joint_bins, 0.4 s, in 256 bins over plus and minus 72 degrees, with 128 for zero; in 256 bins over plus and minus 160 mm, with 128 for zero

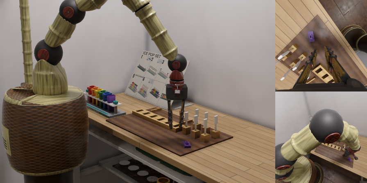R joints 36 33 18 95 1 34 -102, 512 -339 94, 0 1 -100, -91 42 0, 29. Torso joints 266. Base. Camera -406 -1923 767, 40 87 -28, 91 -42 0

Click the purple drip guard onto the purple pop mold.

134 139 125 114 128 134 116 56 128 128 128 128
